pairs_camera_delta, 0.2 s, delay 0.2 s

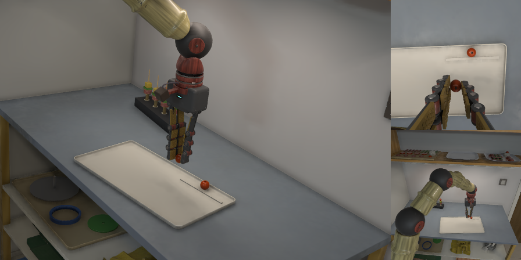R -36 55 1346, -12 91 40, 72 36 -60, 20. Base. Camera 691, 12 -91 -40

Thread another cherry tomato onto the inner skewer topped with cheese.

position x=+26 y=-59 z=+84 rotation rx=+0.4 ry=+0.4 rz=+0.4 grip=-2 | base forward=+0 left=+0 turn_left=+0.0
